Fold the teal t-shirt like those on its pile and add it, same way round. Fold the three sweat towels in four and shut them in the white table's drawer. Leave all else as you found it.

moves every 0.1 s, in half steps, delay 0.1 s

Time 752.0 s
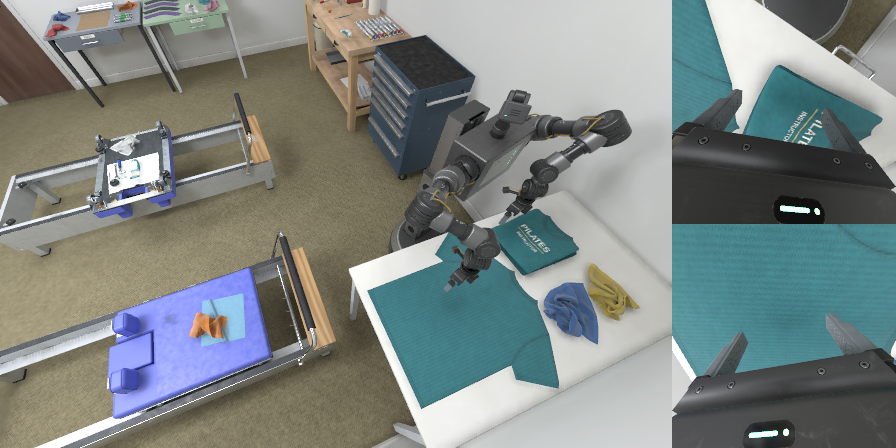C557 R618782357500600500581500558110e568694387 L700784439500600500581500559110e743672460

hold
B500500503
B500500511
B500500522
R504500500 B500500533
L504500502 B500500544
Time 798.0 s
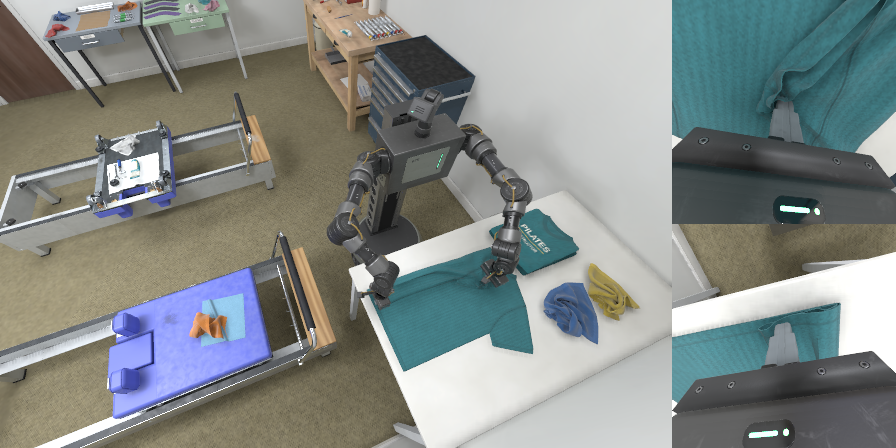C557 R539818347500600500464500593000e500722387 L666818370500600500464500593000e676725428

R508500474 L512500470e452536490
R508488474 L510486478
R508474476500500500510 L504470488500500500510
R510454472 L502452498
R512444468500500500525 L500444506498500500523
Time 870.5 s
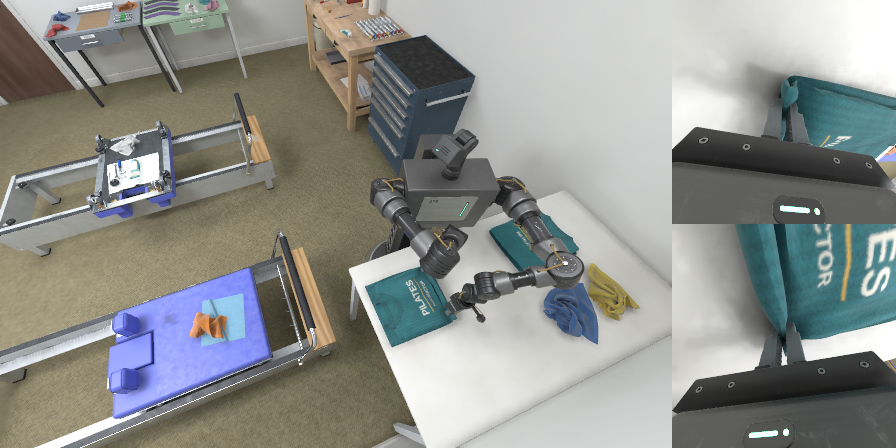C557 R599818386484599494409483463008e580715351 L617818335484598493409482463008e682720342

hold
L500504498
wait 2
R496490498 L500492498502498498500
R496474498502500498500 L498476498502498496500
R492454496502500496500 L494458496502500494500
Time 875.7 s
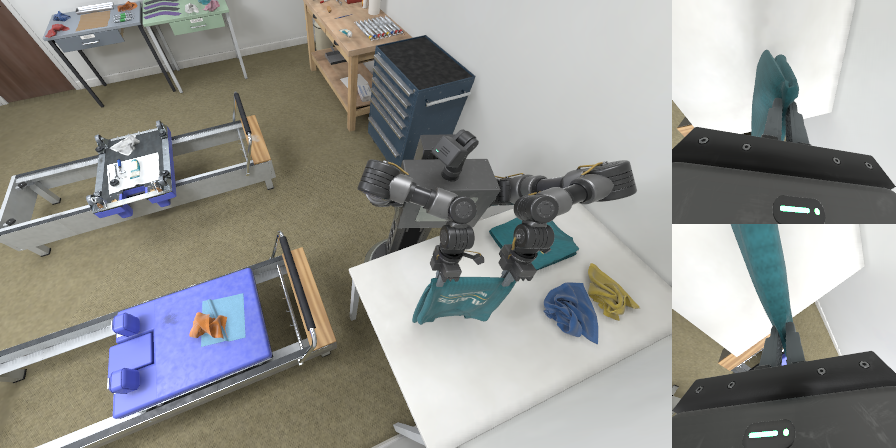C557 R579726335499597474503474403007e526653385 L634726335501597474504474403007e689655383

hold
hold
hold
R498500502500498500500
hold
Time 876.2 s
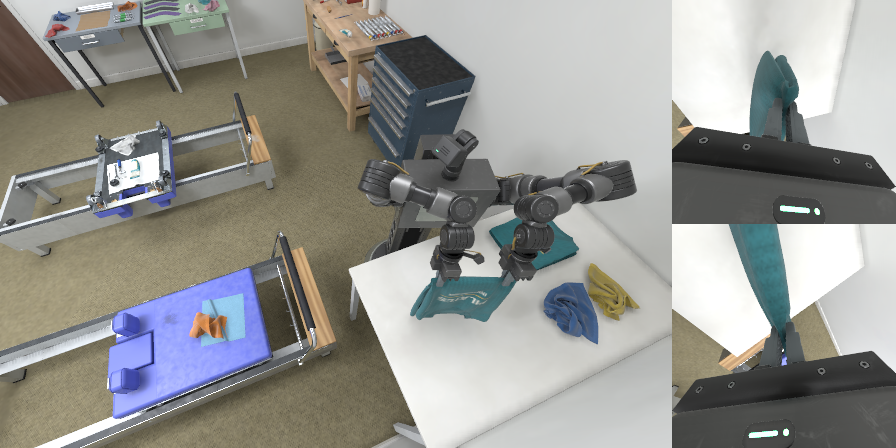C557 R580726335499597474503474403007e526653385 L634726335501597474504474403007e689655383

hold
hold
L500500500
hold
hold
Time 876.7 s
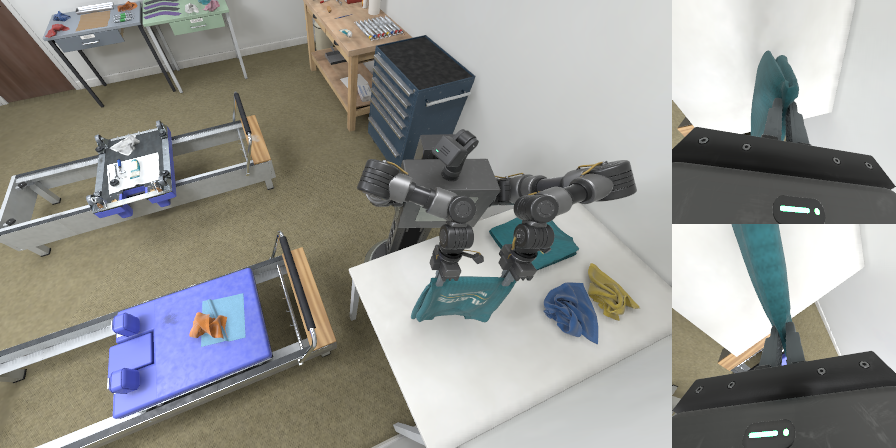C557 R579726335499597474504474403007e525653385 L634726335501597474504474403007e689655383

hold
hold
hold
hold
hold
hold
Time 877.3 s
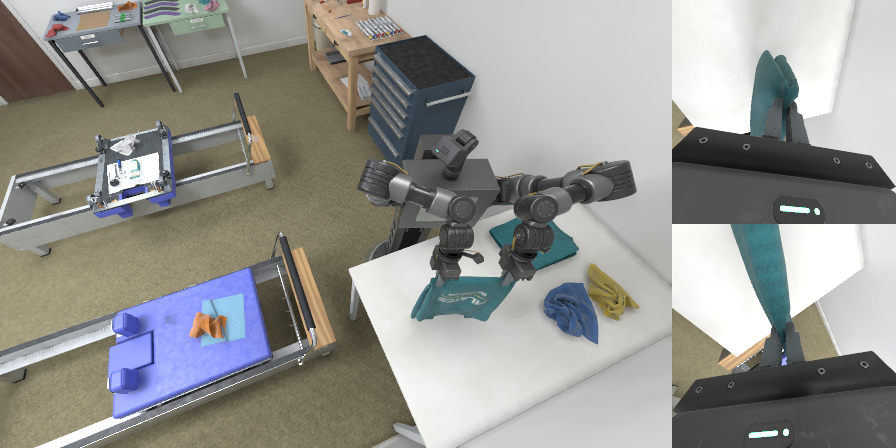C557 R579726335499597474504474403007e525653385 L634726335501597474504474403007e689655383

hold
hold
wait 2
R504496494498496500500 L504496504498494500500
R510492488496490498500 L506492508496490500500
R516488482494482498500 L510488514494484500500
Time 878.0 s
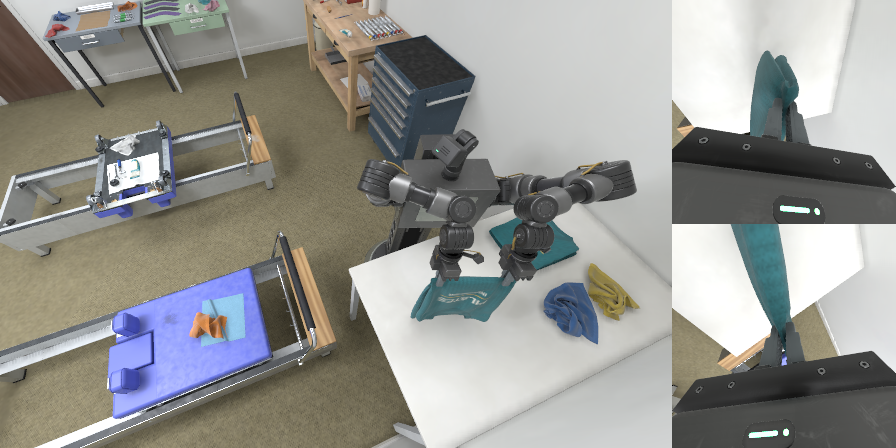C557 R580726334500597474504474404007e525653385 L634726335501597474505474404007e689654383

R520484476492478498500 L514484516492478500500e500480530
R522482474492476498500 L514482518490476500500e494472542
R524482474490476498500 L514482520490476498500e492476538
R522482474490476498500 L516482520492476498500e494482528
R522484472492476498500 L514484516492476500500
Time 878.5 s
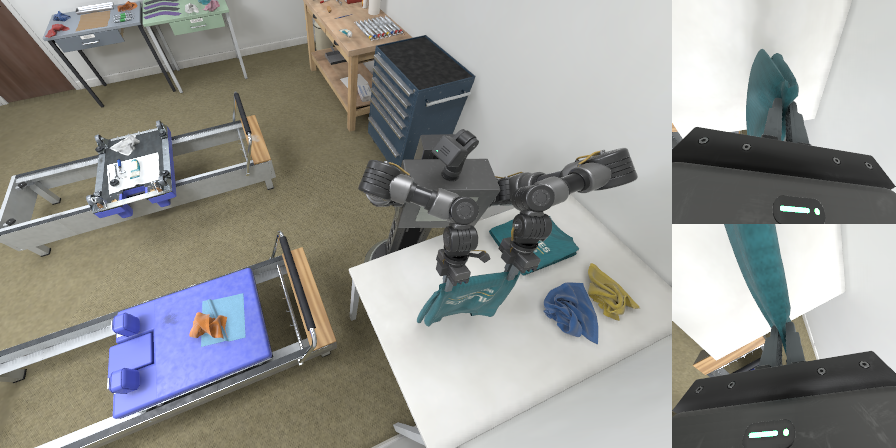C557 R585722328507595468521468408007e526653385 L637722339507594468522467408007e688650390

R518488476494480498500 L512486512494480500500
R514492484494486500500 L510490510496486500500
R506494492496492500500
hold
hold
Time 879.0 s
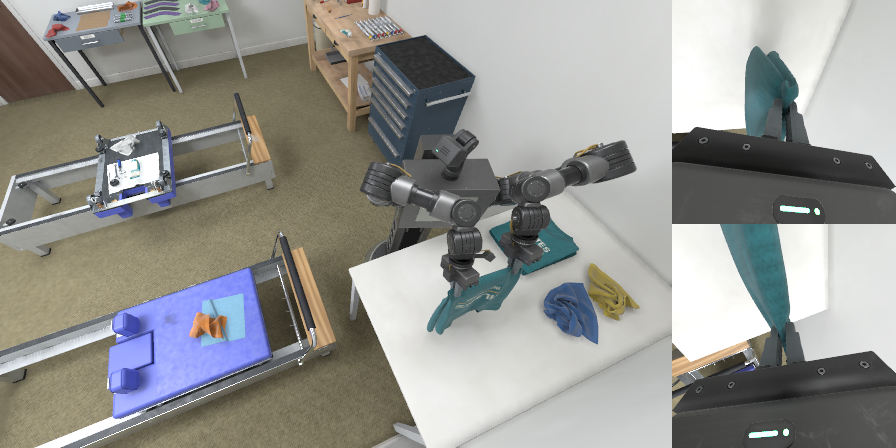C557 R589719323513593465535463414007e527654384 L640719342512593465535463414007e688647394

hold
L500500500
B500500501
B500500506
B500500515
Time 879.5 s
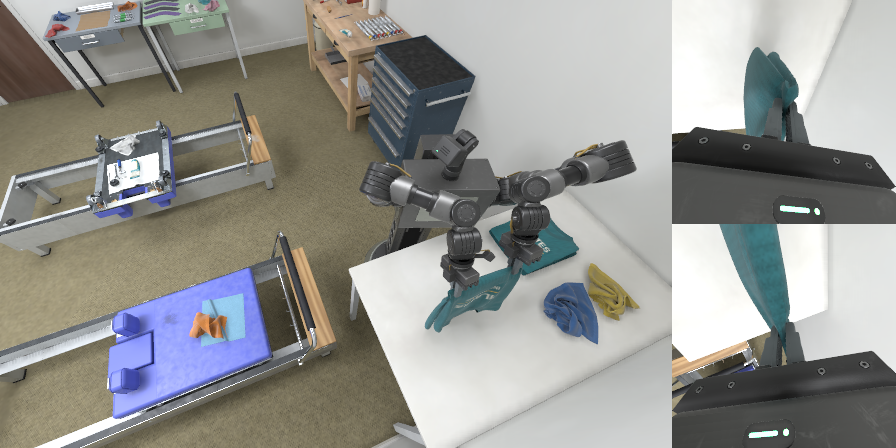C557 R589719323513593465535463414007e527654384 L640720342512593465535463414007e688647394

L500500500498498500500 B500500524
L504500500 B500500532
R504498500 B500500539
B500500547
R502500502 L502498502 B500500554
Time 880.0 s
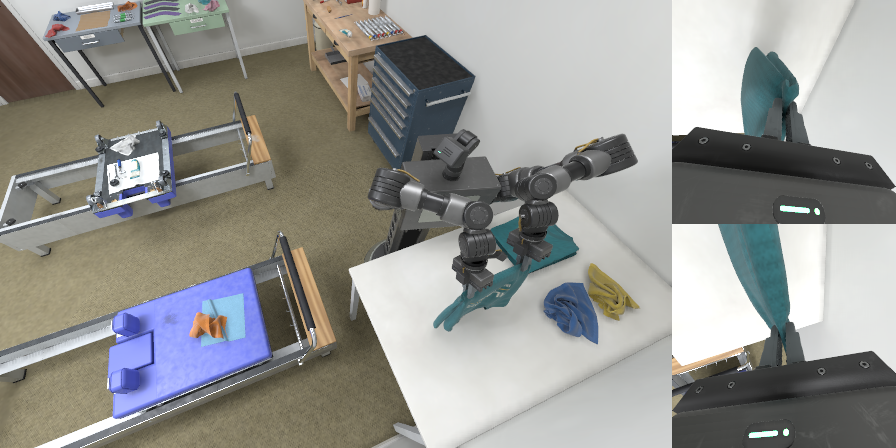C557 R601719322516593466542462418007e534654377 L650720345516593465543462418007e693647402

R502500502 B500500560
B500500565
B500500571
B500500575
B500500579
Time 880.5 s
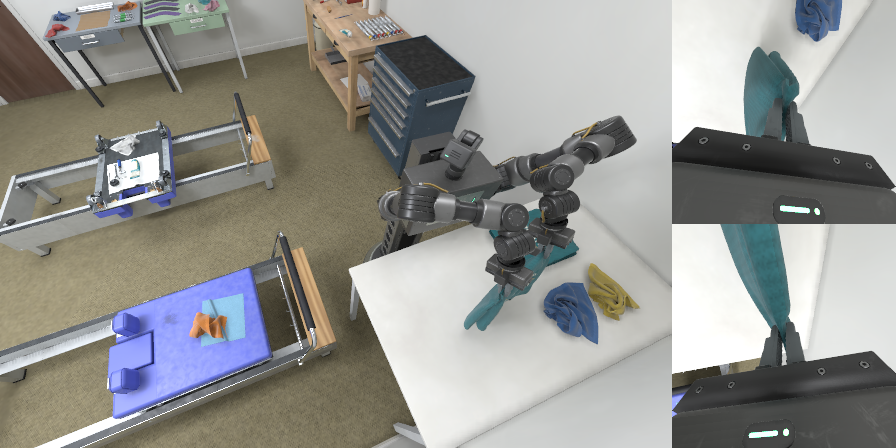C557 R631719324523593471560463429007e553654362 L673719358523593470560462430007e703647422

L500500502 B500500582
R502498502 B500500584
B500500586
B500500586
L500498502 B500500587
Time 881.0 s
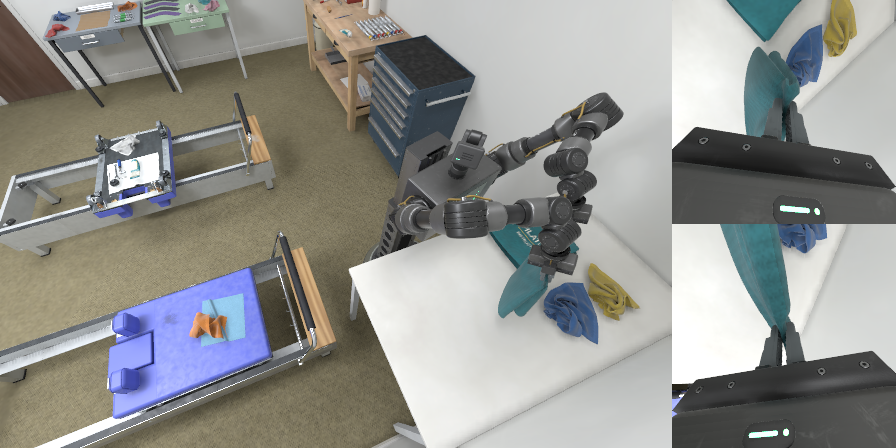C557 R668719337531593479578463450007e583654350 L699720381531593478578462450007e708647451

B500500586
B500500584
B500500581
R498500500 B500500577
B500500574
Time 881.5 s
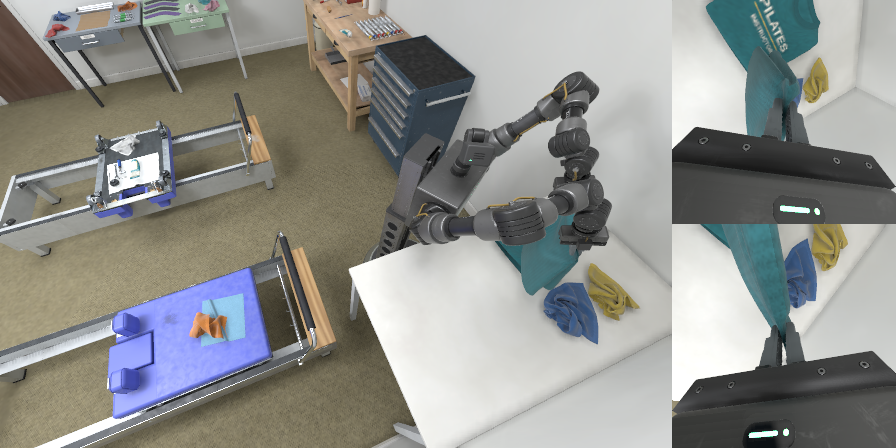C557 R701719361536593489590463476007e615654348 L717719413536593488590462477007e704647482

B500500569
B500500563
B500500556
R498498498 L498500498 B500500550
B500500542
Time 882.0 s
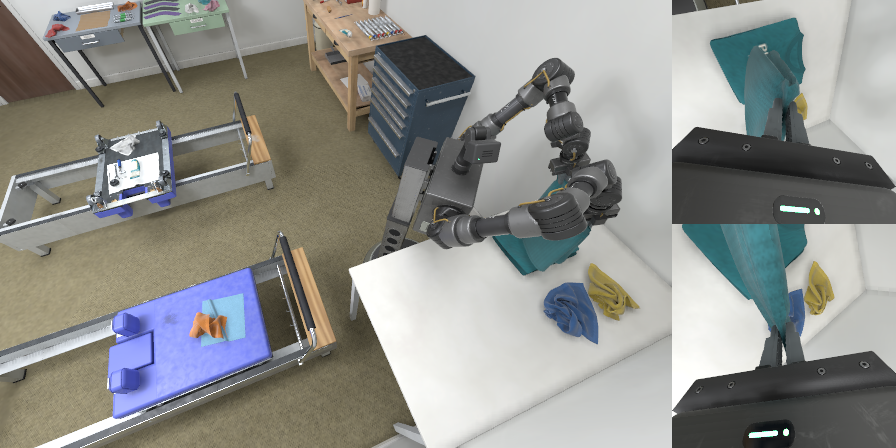C557 R721719386537593498593463498007e641654353 L723719440538593497593462499007e694647505

B500500534
R498500498 L498498498 B500500527
B500500519
R498500498 B500500511
R498498496 L500498498
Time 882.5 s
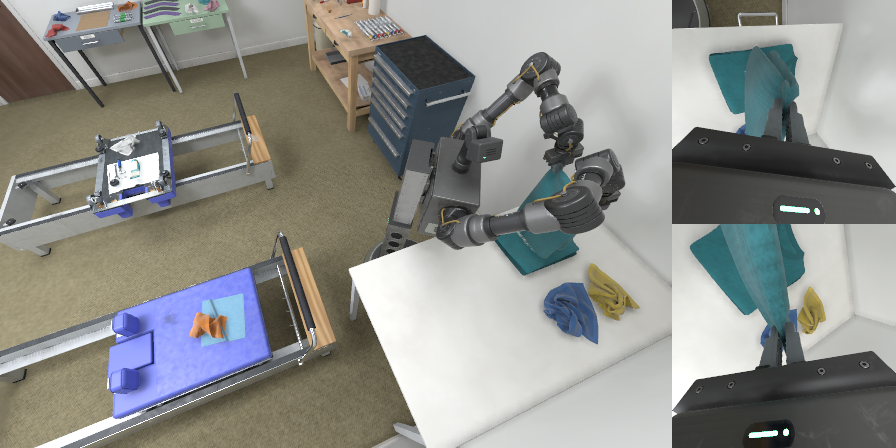C557 R728719400537593502592463509007e653654357 L724719454538593502592462510007e687647514

hold
hold
R500500500
hold
hold
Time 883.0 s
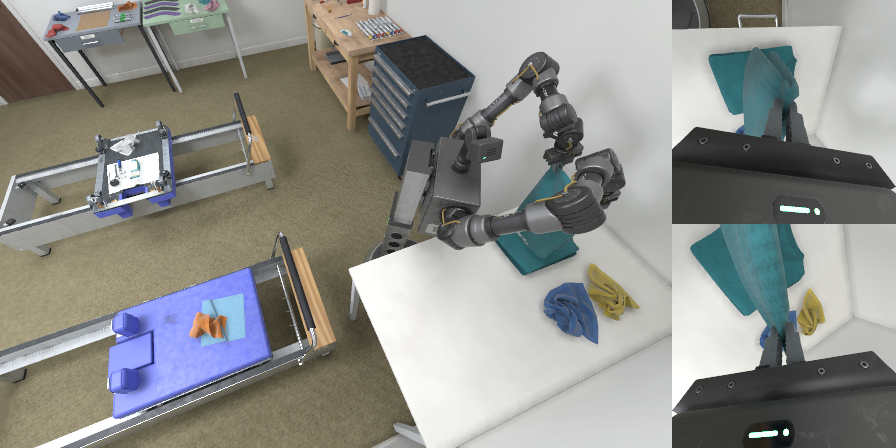C557 R728719400537593503592462510007e653654357 L724719454538593502592462511007e687647515

L498500500
hold
hold
hold
hold
hold
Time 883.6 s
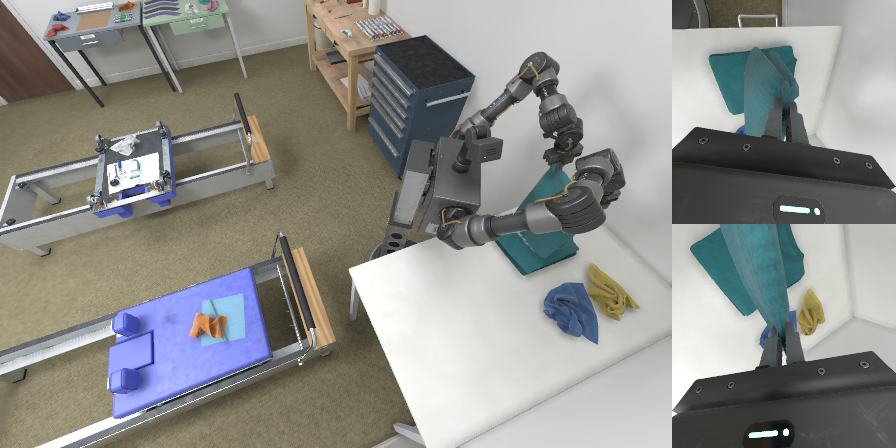C557 R728719400537593503592462510007e653654357 L724719454538593502592462511007e687647515

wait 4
R510500502500498498500 L508500502500498498500
R524500506500496496500 L518500506500496496500
R540500510500494494500 L528500508500494496500
R552500512500494494500 L538500510502492494500e494496494
R556500514500492494500 L542500512502492492500e484492490
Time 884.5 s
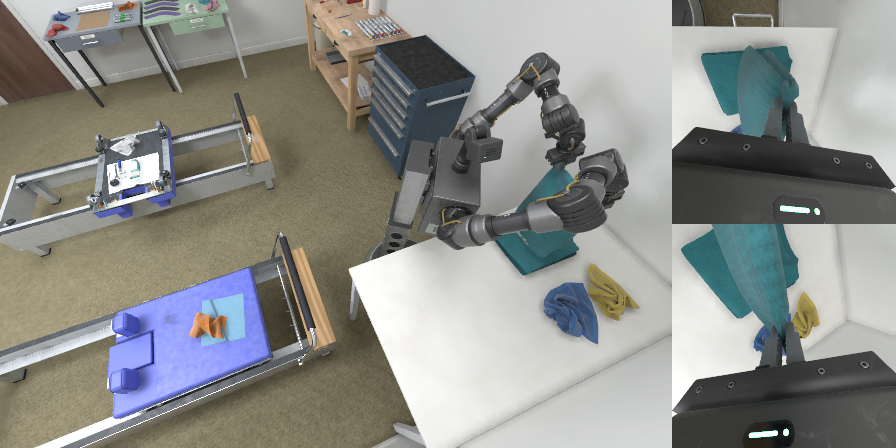C557 R734719402540592504591460512007e655655359 L728720456540592503591460513007e688648514

R554500514502492492500 L540498512502492492500e490494492
R554500514502492490500 L538498512500492492500e502502494
R554500512500492492500 L540500512502492492500
R556502514500492492500 L542502512502492492500
R556502516502492492500 L544502512502492492500
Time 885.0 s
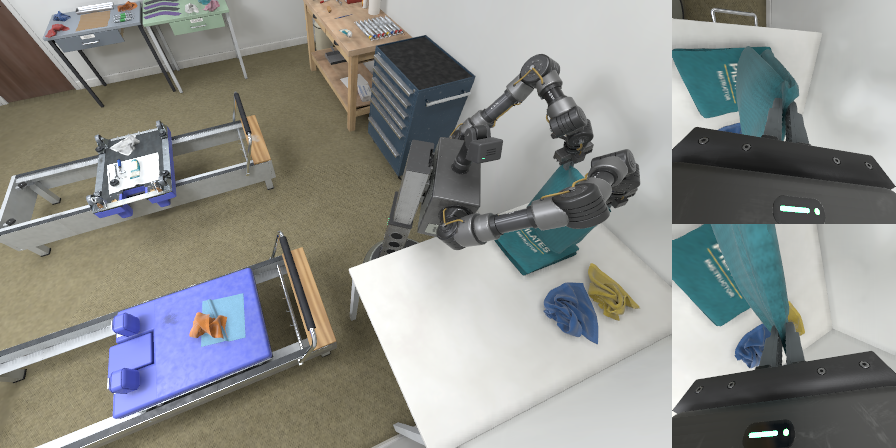C557 R748719405545589508587454518007e663658364 L739720459546589508587454518007e687647512

R554502516502492492500 L542502512500492492500
R554502514500492490500 L542500512500492492500
R554502514500492490500 L540502512502492492500
R556502514502492492500 L542502514502492492500
R556502516502492492500 L542502512502494492500
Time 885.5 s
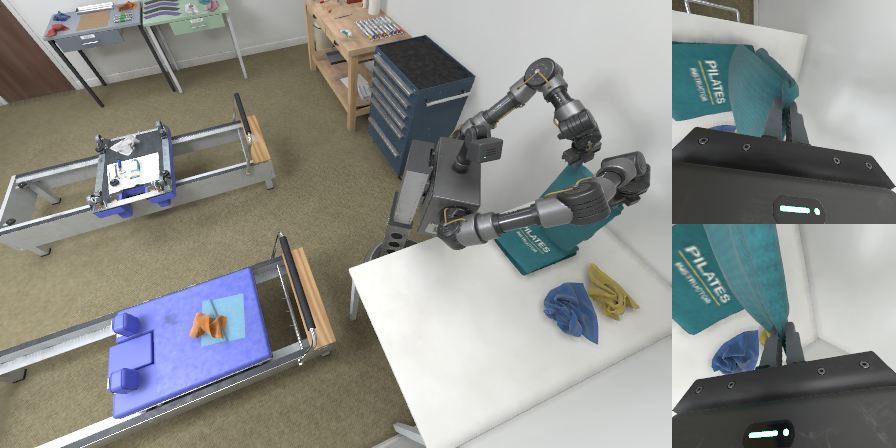C557 R763720409550585512582448523007e671663369 L750720462550585513582448524007e691650510

R554504514502494490500 L542502512502494492500
R554504516502494490500 L542504512502494490500e510506486
R552506514502494490500 L542504512502494490500e510506488
R552506516502494490500 L540506512502494490500e514508488
R554508516502494490500 L542510514502492492500e516512488
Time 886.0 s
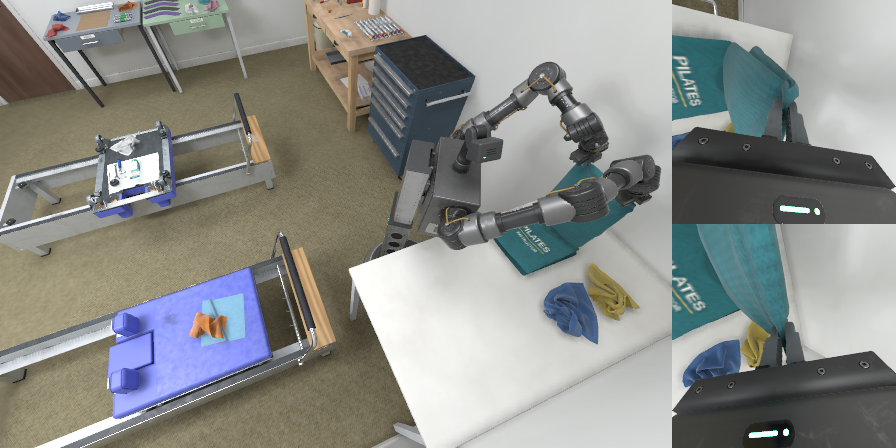C557 R777722413556581517577442527007e678670376 L761722465556581517577442527007e694652507

R554510516502494492500 L544512512502494492500
R554512516502494492500 L544512514504494490500
R552512514502494490500 L542512512504494490500
R548512516504494490500 L540510512502494490500
R540508512502496492500 L532508510502496492500
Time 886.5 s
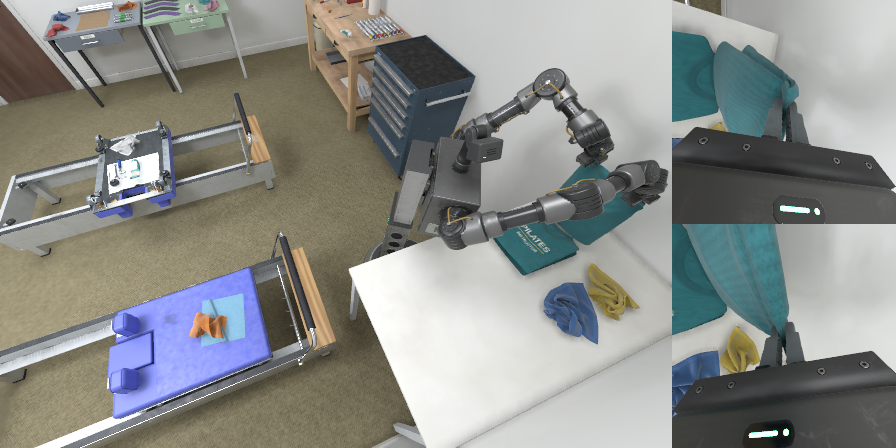C557 R791725418560577522571436530007e686679383 L773725469560576522571436529007e699655504

R532506508502496494500 L522506508
R516502506 L512502504500498496500
hold
R498498500
hold
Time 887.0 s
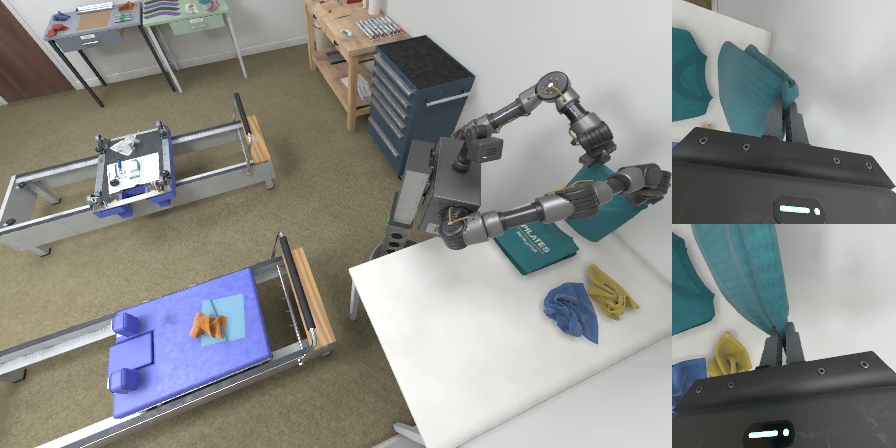C557 R797726420562575524568434530007e690685388 L777726470562574524568433530007e702658503

R500500500500500498500
R500500500
hold
hold
hold
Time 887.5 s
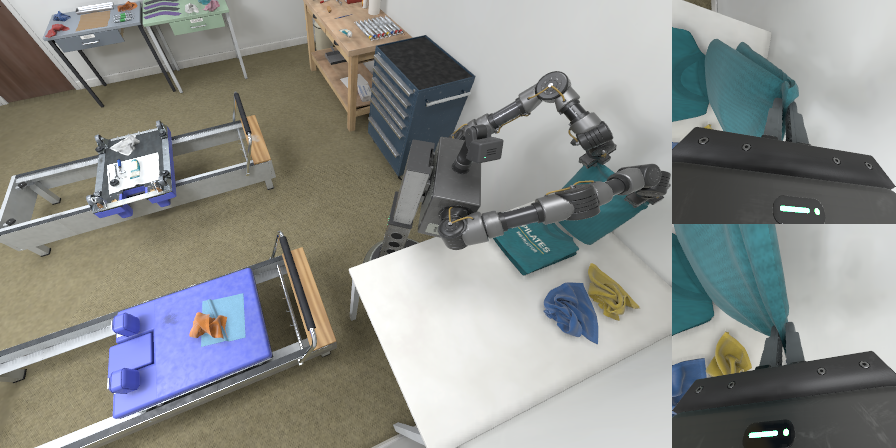C557 R796726419562574524568433530007e690685387 L777726470563574524568433530007e702658503

hold
hold
hold
hold
hold
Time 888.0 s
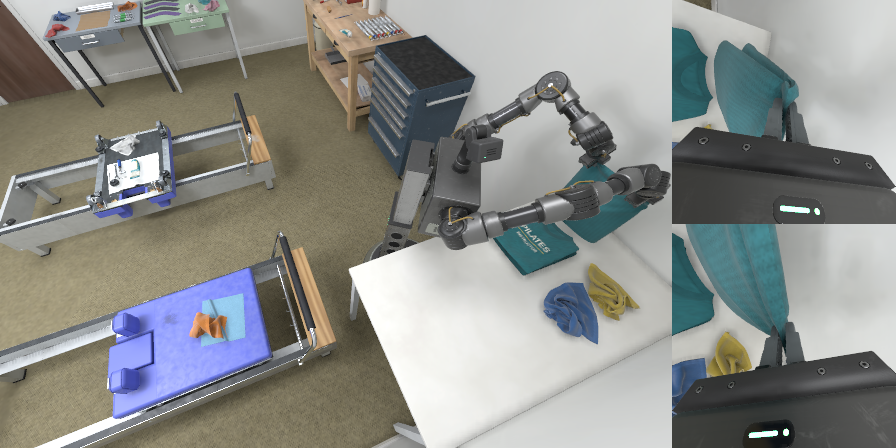C557 R796726419562574524568433530007e690685387 L777726470563574524568433530007e702658503

hold
hold
hold
hold
hold
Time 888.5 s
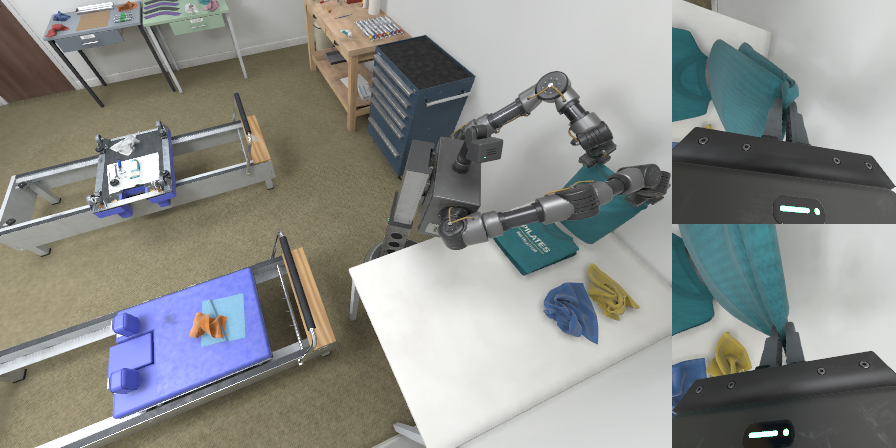C557 R796726419562574524568433530007e690685387 L777726470563574524568433530007e702658503

hold
hold
hold
hold
hold
hold
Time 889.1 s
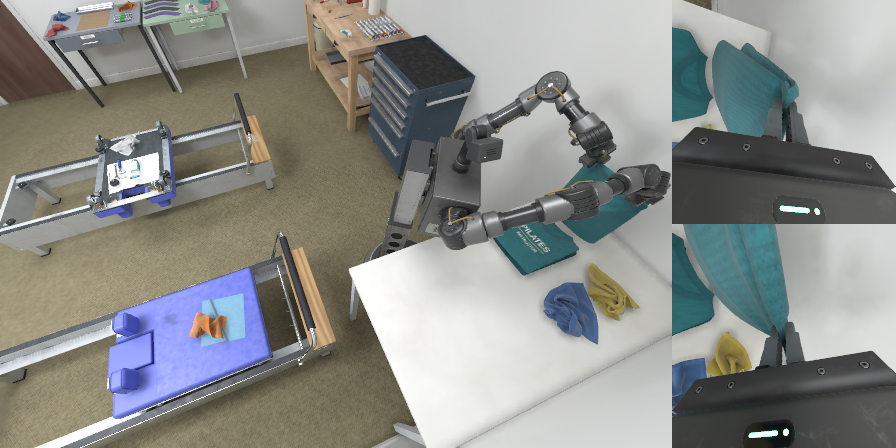C557 R796726419562574524568433530007e690685387 L777726470563574524568433530007e702658503

hold
hold
hold
hold
R494506498 L492508498500500500500
R486516494 L486516494500500502500
